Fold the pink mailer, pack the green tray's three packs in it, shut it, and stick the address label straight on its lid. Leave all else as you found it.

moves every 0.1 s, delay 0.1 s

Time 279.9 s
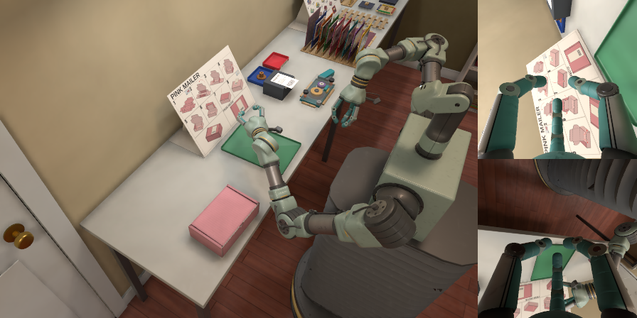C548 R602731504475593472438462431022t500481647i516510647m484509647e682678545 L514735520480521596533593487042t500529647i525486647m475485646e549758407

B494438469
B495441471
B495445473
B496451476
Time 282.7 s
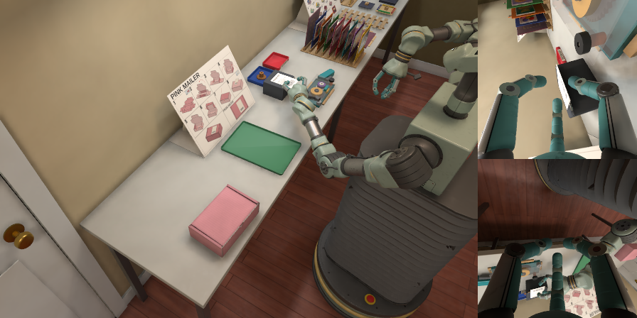C548 R652731546471593476427462443022t500481647i516510647m484509647e738677573 L568752593496521598531593482042t500529647i525486647m475485646e594756470

L497499513
L498499509
hold
L500498499
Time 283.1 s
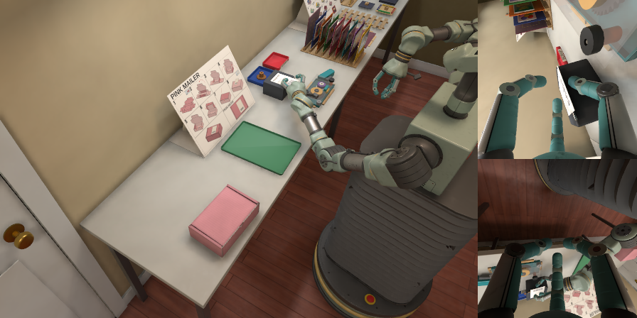C548 R652731546471593476427462443022t500481647i516510647m484509647e738677573 L567752597496521598531593481042t500529647i525486647m475485646e593752474

hold
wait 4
L499498498
hold
hold
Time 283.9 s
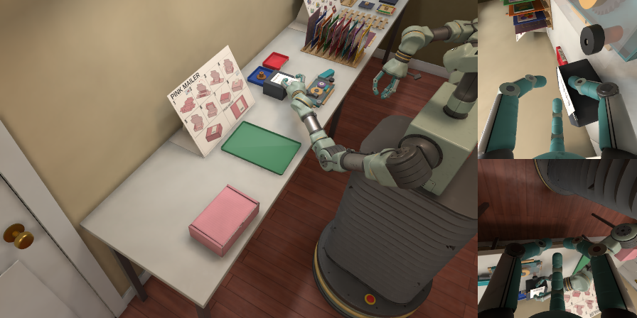C548 R652731546471593476427462443022t500481647i516510647m484509647e738677573 L567752597496521598531593481042t500529647i525486647m475485646e593752474

hold
L500499498t500496500i496502500m503502500
Lt500495500m504502500
L501500498t500495500i495502500m504502500
L501500498t500495500i495502500m504502500
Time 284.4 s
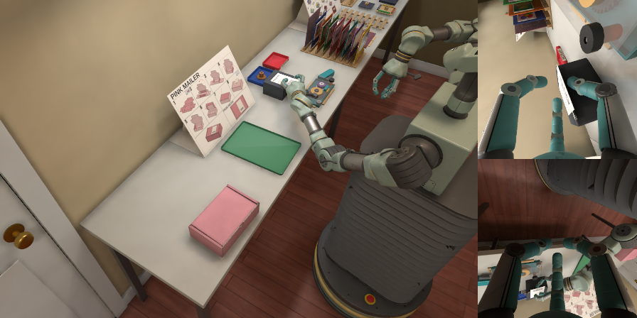C548 R652731546471593476427462443022t500481647i516510647m484509647e738677573 L566752597496521598531593481036t500525647i523487647m477486646e593752474

L501500498t500495500i496503500m504502500
L501500498t500495500i496503500m504502500
L501501499t500495500i496503500m504502500
Lt500495500i495503500m504503500
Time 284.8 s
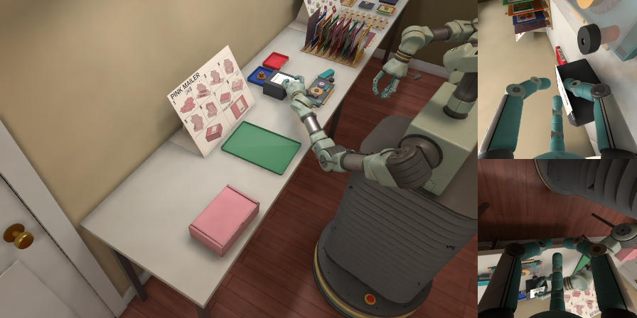C548 R652731546471593476427462443022t500481647i516510647m484509647e738677573 L566753597496521598531593482027t500520647i518489647m481488646e593752474

L501500499t500495500i495503500m504503500
L500500498t500495500i495503500m504503500
Lt500495500i495503500m504502500
L500498498t500495500i495503500m504502500
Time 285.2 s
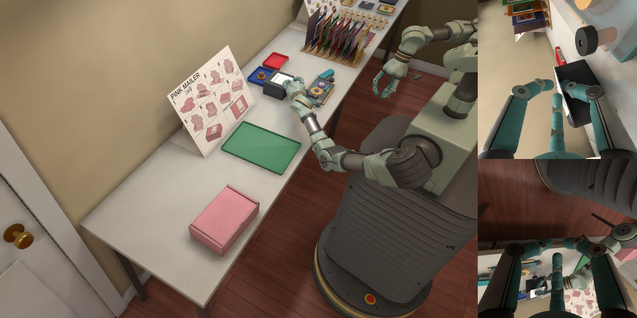C548 R652731546471593476427462443022t500481647i516510647m484509647e738677573 L566754597496521598531593482015t500514647i513493647m485491647e593752474

Lt500495500i495503500m504503500
Lt500495500i495503500m505503500
L501497498t500500499i495503499m505504499
Lt500500499i499501499m505504499
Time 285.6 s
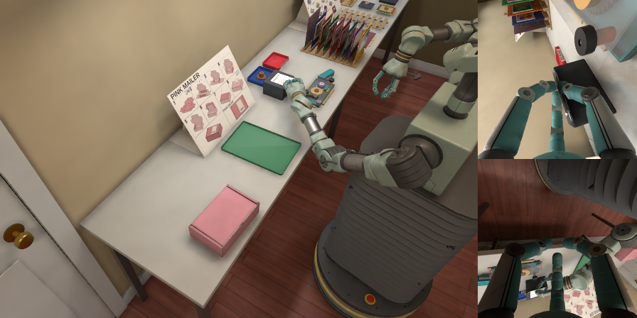C548 R652731546471593476427462443022t500481647i516510647m484509647e738677573 L566754597496521598531593481004t500509647i507496648m489493647e593752474

Lm505505499
Lt500498499i498502499m502502499
Lt500493497i490506495m508506495
Lt500487493i483510489m514510489
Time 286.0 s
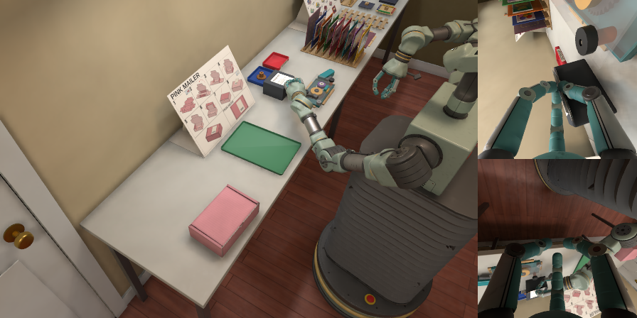C548 R652731546471593476427462443022t500481647i516510647m484509647e738677573 L566753597496521598531593481002t500510647i507496647m493494648e593752474

Lt500483491i479512485m518512486
hold
hold
L501492498
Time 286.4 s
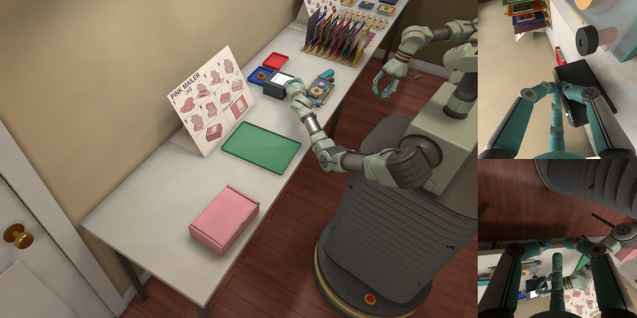C548 R652731546471593476427462443022t500481647i516510647m484509647e738677573 L567753597496521598531593482000t500508647i505497647m494495646e593752474

L502486497
L503479496
L504476495
L505471494
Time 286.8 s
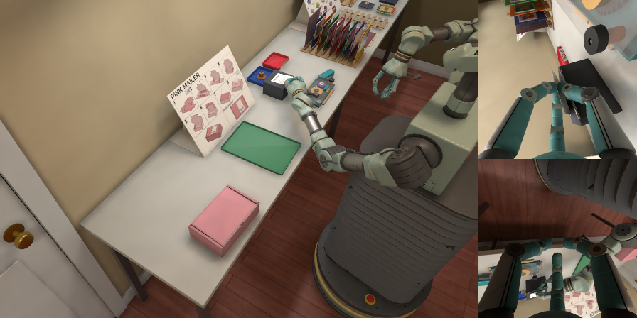C548 R652731546471593476427462443022t500481647i516510647m484509647e738677573 L567750597496521598531593481000t500508647i505497647m494496646e594752474

L505468491e495497501
L504467482500501500500
L500471471500502500500
R497499498500501500500 L495478457500504500500
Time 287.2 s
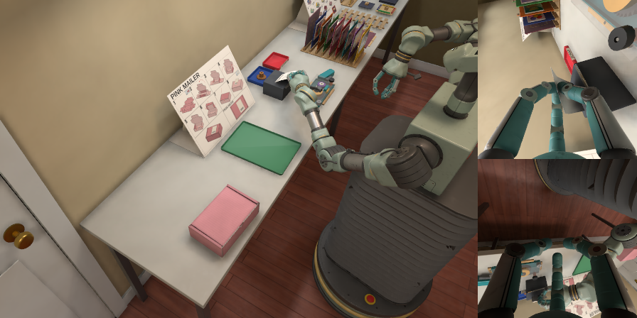C548 R652731546471593476427462443022t500481647i516510647m484509647e738677573 L569741595496521598531593481000t500508647i505497647m494496646e592752474

R492499497500502500500 L491485447500505500500
R480500494500504499500 L489492441500506500500
R467500492500507499500 L488496439500506500500e472517453
R454502489499510499500 L487500438500506500500e472515450
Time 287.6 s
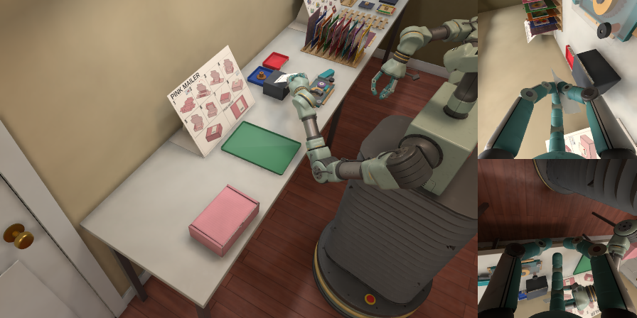C548 R649731546470593477426462445022t500481647i516510647m484509647e735675574 L566734577501521598530593479000t500508647i505497647m494496646e585758462

R446502488499512499500 L487502438500506500500e475513448
R441502487499512499500 L488503438501506500500e479512448
R443502486499512499500 L489503440501506500500
R455501488499510500500 L491503453500505500500
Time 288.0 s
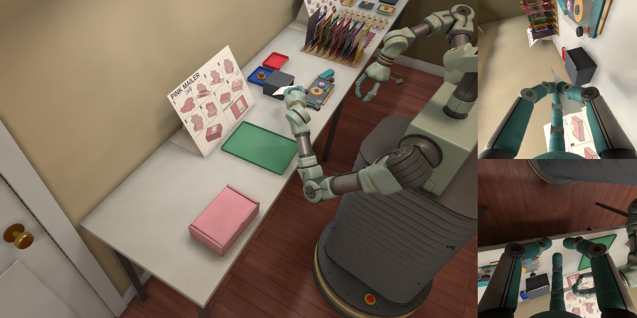C548 R630732542470593480418464455022t500481647i516510647m484509647e713666579 L562734555508521597528593477000t500508647i505497647m494496646e576763444

R468500491499507500500e462505504 L494501467500504500500
R479500495499505501500e475533509 L497500478500503500500
R482501496500504500500e477551513 L497500480
R483501497500504500500e476559511 L496500481500502500500
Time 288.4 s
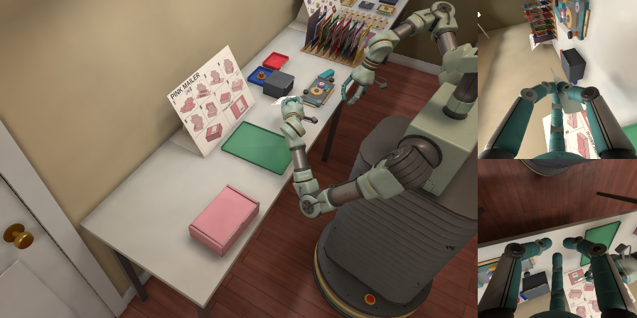C548 R616733539469593482414464464022t500481647i516510647m484509647e697667581 L559736540513521597527593476000t500508647i505497647m494496646e572765431

R481500496500504500500e473550506 L496500480500502500500
R472500493499506500500e463553502 L494501470501503500500
R459500490499509500500e448555495 L492501458501504500500e499500480
R449501488498512500500e436555487 L489501447500505500500e492498454
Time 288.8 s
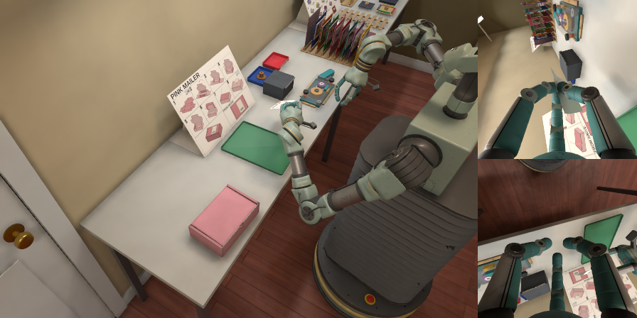C548 R610733538468593483412464468022t500481647i516510647m484509647e687686584 L558736534515521597526593475000t500508647i505497647m494496646e571765424

R443502487498513500500e433547480 L489501441500506500500e489495446
R441502486499513500500e435536475 L488501439500505500500
R440502485499513499500e436527470 L489501440501506500500
R440502486499513499500e441520468 L491501447501505500500
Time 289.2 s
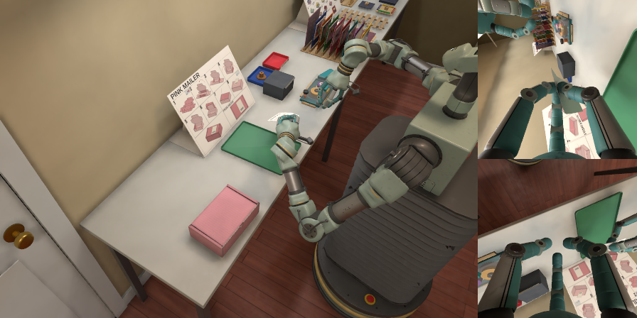C548 R591734535467593485408464482022t500481647i516510647m484509647e664704578 L554737515521521595525593474000t500508647i505497647m494496646e568765406

R441502487499513500500e446514466 L493500457500505500500
R453502490499510500500e459511471 L496500471
R473500495500506501500e477504483 L498500485
Re492501494
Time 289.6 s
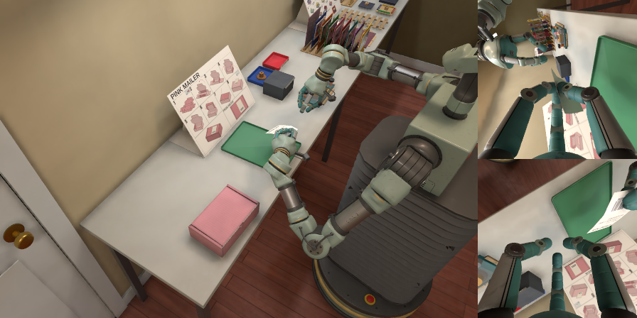C548 R567736529466593489406466499022t500481647i516510647m484509647e643709566 L550738496527521594523593472000t500508647i505497647m494496646e568762391

hold
hold
hold
R501499499500500500500
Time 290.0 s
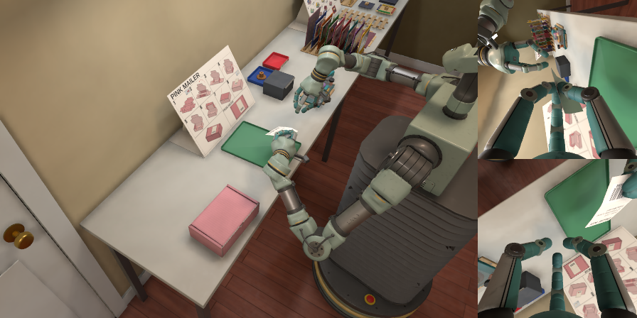C548 R565736529465593490406465501022t500481647i516510647m484509647e642710565 L550738495527521594523593472000t500508647i505497647m494496646e569762390

hold
R502499500 L502499501
hold
L502499501
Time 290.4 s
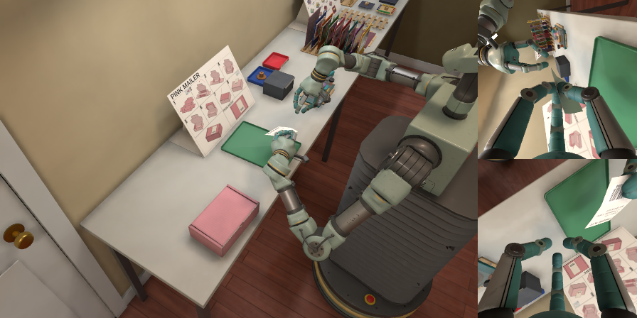C548 R564736529465593490406465501022t500481647i516510647m484509647e641710565 L550738495527521594523593472000t500508647i505497647m494496646e569762390

hold
hold
B500503501
B501510505
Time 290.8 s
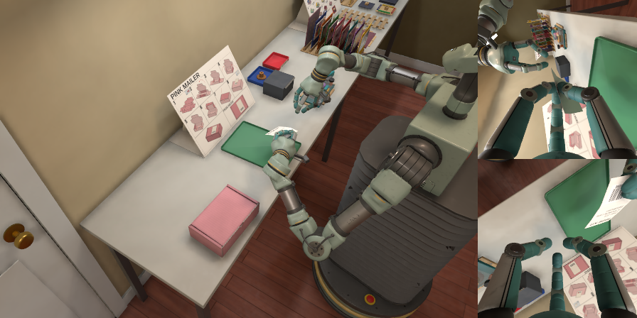C548 R565736529465593490406465501022t500481647i516510647m484509647e642710565 L550738495527521594523593472000t500508647i505497647m494496646e569762390

B502521510
B503533515
L497500496501500500500 B504543520
B504551524
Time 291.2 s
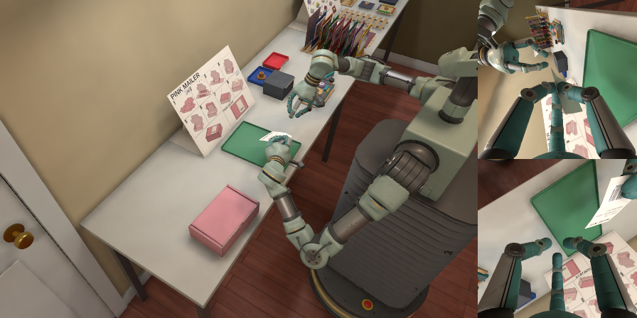C548 R555736519465593489406465498022t500481647i516510647m484509647e633710559 L542738484524521595524593473000t500508647i505497647m494496646e564762382

B505558527
B505563529
B505565531
R501499499 B505565532
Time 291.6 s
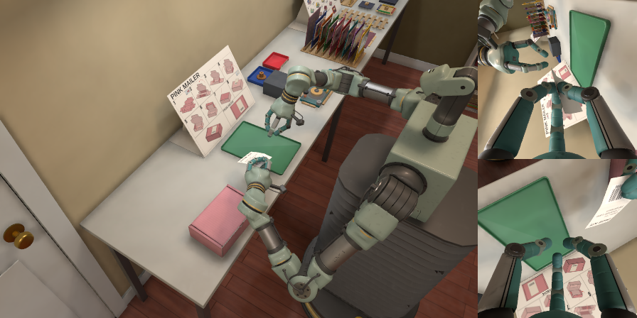C548 R531736492467593486407465490022t500481647i516510647m484509647e607710539 L520738456516521596526593475000t500508647i505497647m494496646e553762358

B505563531
L502498501 B505560528
B504554525
B504546522
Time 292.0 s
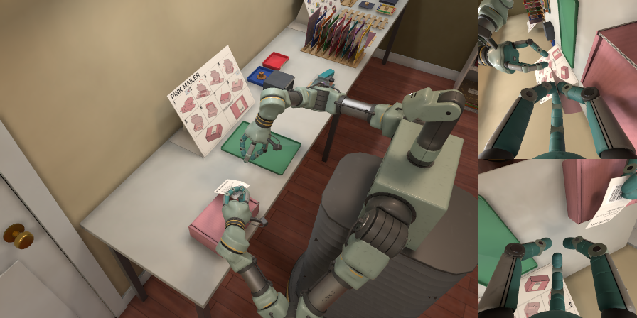C548 R508736460468593484408465482022t500481647i516510647m484509647e580710514 L501738424508521598528593478000t500508647i505497647m494496646e542762329

B503537518
B502527513
B501516507
hold
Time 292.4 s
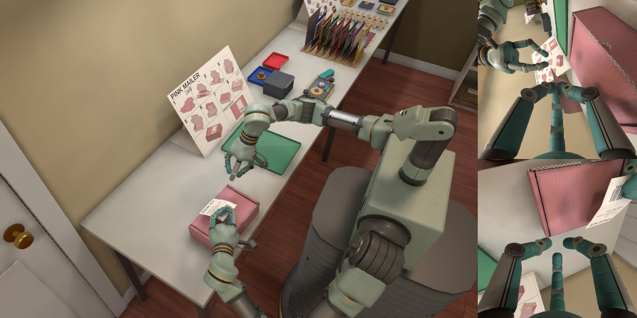C548 R497736442469593482409465478022t500481647i516510647m484509647e564710498 L492738406503521598529593479000t500508647i505497647m494496646e536762311

hold
hold
hold
hold
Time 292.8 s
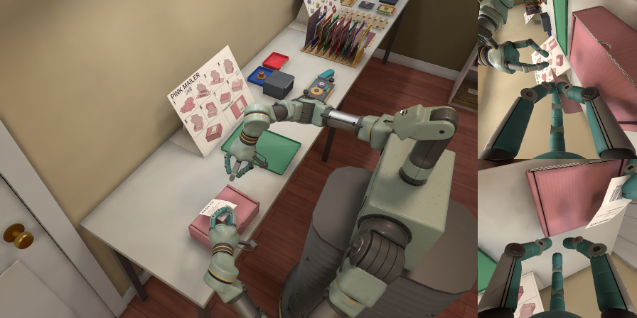C548 R498736443469593482409465478022t500481647i516510647m484509647e563710496 L492738406503521598529593479000t500508647i505497647m494496646e536762309

hold
hold
hold
L509500510
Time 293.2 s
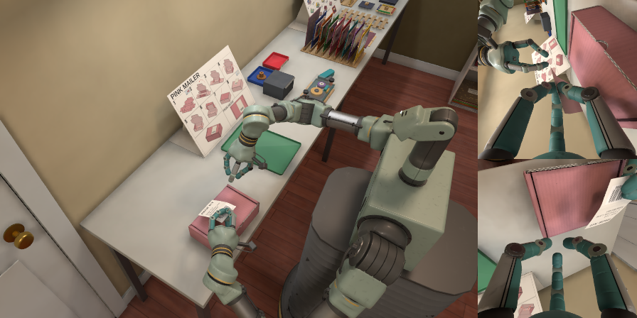C548 R497736442469593482409465477022t500481647i516510647m484509647e563710496 L491738405503521598529593479000t500508647i505497647m494496646e536762309

L516503519
L522505525
L521505525
L515502517
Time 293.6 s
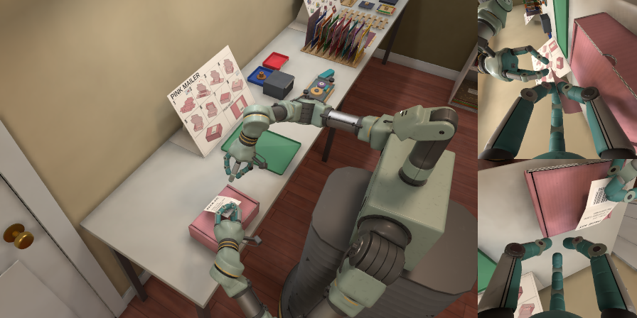C548 R497736442469593482409465477022t500481647i516510647m484509647e563710496 L497740412503521598529593479000t500508647i505497647m494496646e537764312

L508500508
hold
hold
hold
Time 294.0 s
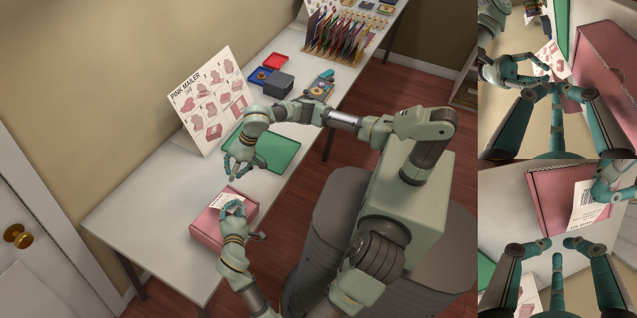C548 R497736442469593482409465477022t500481647i516510647m484509647e563710496 L499740415503521598529593479000t500508647i505497647m494496646e538766314

R493504489502499494500 L498502503495500494500
R484509479503499487500 L496506506491500489500
R478513471505498483500 L495509506490500487500
R477514470505498482500 L497510504493500490500
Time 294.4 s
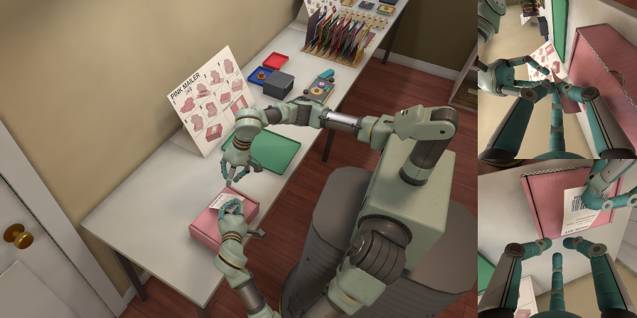C548 R494738438478596484406475476022t500481647i516510647m484509647e559707491 L499742416505527596537589473000t500508647i505497647m494496646e536765315

R480514471505498483500 L500510501496500494500
R483514475505499485500 L503509500
R491516483504499488500 L504508499
R497518490503499490500 L504506499
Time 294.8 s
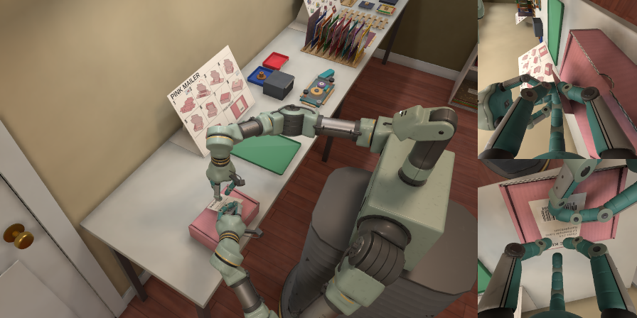C548 R487744428500599490404497473022t500481647i516510647m484509647e547699471 L498746416507531595543585469000t500508647i505497647m494496646e534764316

R502518495502499493500
R503517497502500495500
R504514498
R503511499500500499500
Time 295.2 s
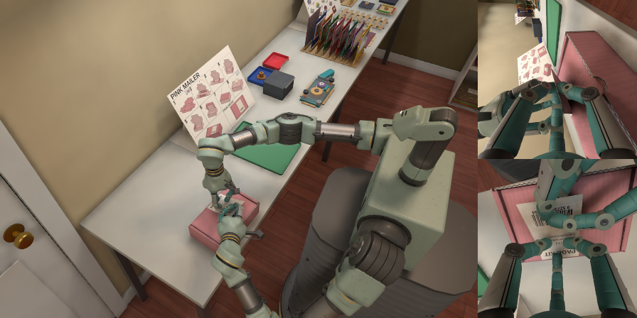C548 R487751426509599493404507472022t500481647i516510647m484509647e544699462 L499748416507531595543585469000t500508647i505497647m494496646e535764315

R503509500
R503510499
R503513499t500498501
R503515499t500497502
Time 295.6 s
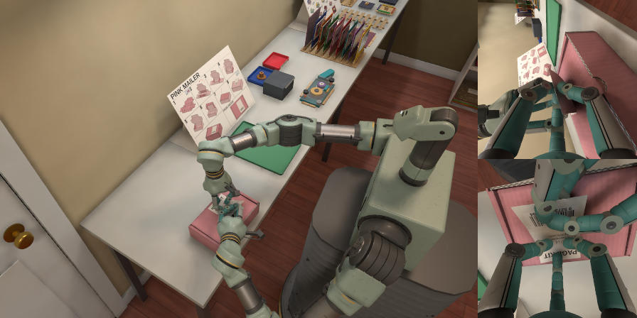C548 R487753426510599493404507472020t500483645i516510647m485509646e544701461 L499748416507531595543585469000t500508647i504497647m494497646e535764315

R503515499t500496502
Rm496502502
Rt500495503m495502503 L500498501
Rt500496503i499499500m496501503
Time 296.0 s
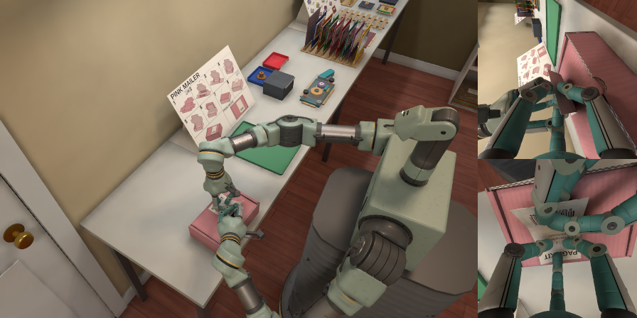C548 R487754425510599493404507472018t500483645i516509646m487508644e544701461 L499748416507531595543585469000t500508647i503496647m493498646e535764315

Rt500501500i494496497m503498499
Rt500502500
hold
Lt500489494i486510490m514506491
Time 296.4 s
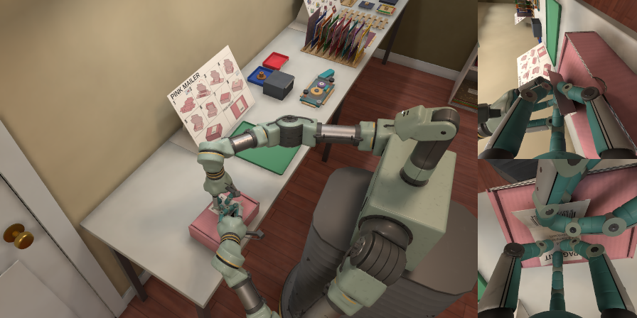C548 R488754426510599493404508472011t500485643i511506644m490507643e544701461 L499748416507532595543584469000t500508647i503496647m493498646e535764315

L501498500500500499500t500496498i495504497m505502497
L501498500499500498500t500501500i501500500m499500500
L501499500498500497500t500502500i502499500m498499500
L502499500498500497500t500501499i503498500m498498500
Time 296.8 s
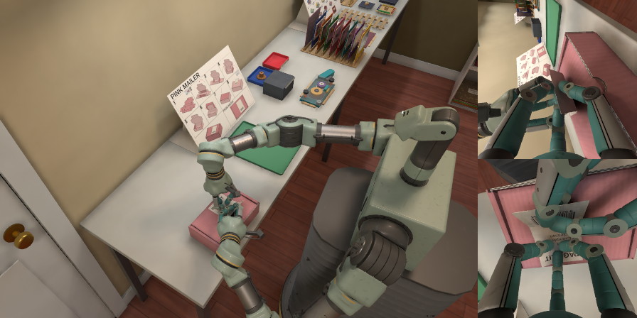C548 R488754425511599493404508472009t500485643i510505643m491506642e544702461 L499748416507532594545584468003t500512648i504495647m491498646e535764315

L503499499498500497500t500501499i503498500m497497500
L503499499498500497500t500506498i510495500m493494501
L503499499497500496500t500505497
L503499499497501496500t500504497i508497500
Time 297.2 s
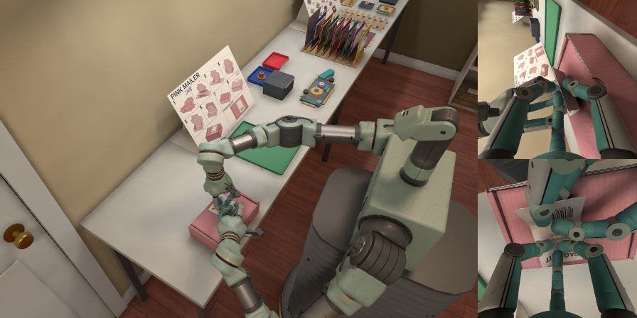C548 R488755425511599493404508472009t500485644i510505643m491506642e544702461 L499748416508534594547581466016t500520648i510492647m487494646e534763315

L504500498t500500497m498498500
L507500496498501497500t500498498
L512501492t500496498m500499500
L518501488499500498500t500496499
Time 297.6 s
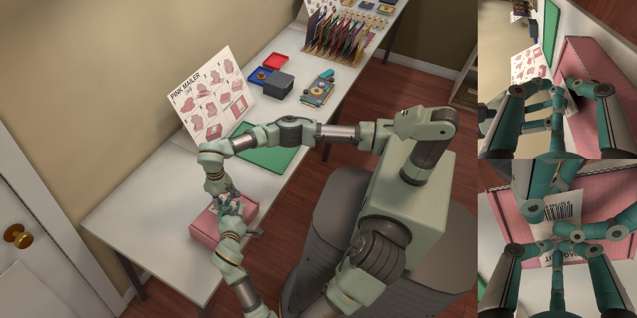C548 R488755425511599492404508472009t500485644i510505643m491506642e544702461 L499749416509536593550579464025t500524646i516490647m484491647e533763315

L522502485t500496499
Ri499501500m498500501 L526503483t500497499
Rt500503500i498500500m500500501 L528503482t500497499
Rt500505499i497499499m501499500 L529504481
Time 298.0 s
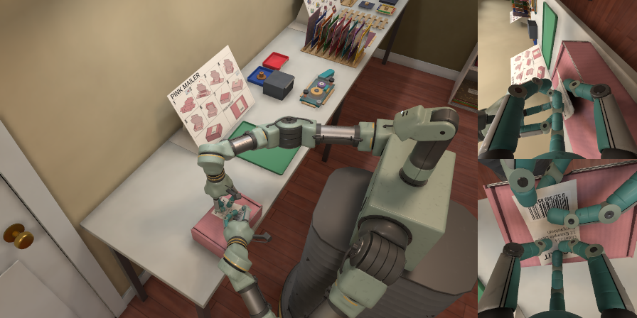C548 R489755422512599491405509472010t500481645i510505643m491505642e544702460 L505750411508536593550579465022t500519646i516490647m484491647e538764311

Rt500509497i496498498m502499499 L529508481t500500499
Ri496498498m503499499 L528512481t500502499
Rt500513495i496498498m503498498 L527517483t500505500
Rt500506499i496498498m503498499 L515519488
